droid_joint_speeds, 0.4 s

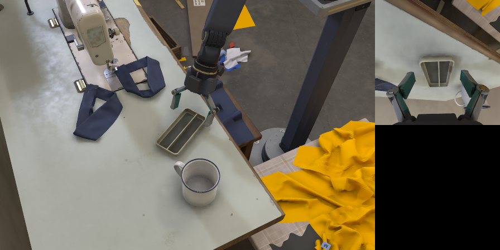R joints -15 59 -8 107 -56 -17 41, 583 109 29, 37 22 -90, -50 86 0, 96. Camera 881 671 812, -28 -54 -79, -90 44 1

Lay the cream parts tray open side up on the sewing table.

[0.20, -0.44, 0.19, 0.31, -0.27, 0.18, 0.11, 0.00]
